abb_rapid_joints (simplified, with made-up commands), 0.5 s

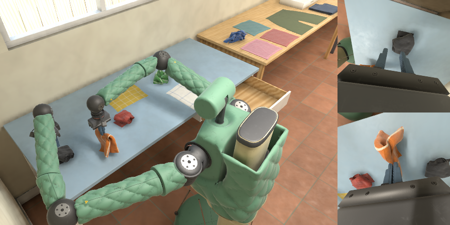R joints 109 0 -93 93 -71 86 -81, 610 301 951, 0 0 -100, 11 99 0, 2. L joints 107 70 -90 101 98 -103 -65, 719 520 982, 1 0 -100, 99 -12 1, 34. Torso joints 460. Base. Camera -353 895 2031, 48 -58 -66, -78 -63 -1
T_ROB_R: MoveAbsJ [109.4,-0.1,-93.0,93.0,-71.5,85.9,-81.4], v10, fine, tool0;
T_ROB_R: g_MoveTo 1.8;
T_ROB_L: MoveAbsJ [106.8,70.3,-90.3,101.3,98.1,-103.5,-65.3], v10, fine, tool0;
T_ROB_L: g_MoveTo 33.8;
Set_torso [460.2];
Set_base [0.0,0.0,0.0];

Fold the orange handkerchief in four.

T_ROB_R: MoveAbsJ [110.0,-0.4,-93.3,93.8,-70.8,85.2,-80.5], v30, fine, tool0;
T_ROB_R: g_MoveTo 0.5;
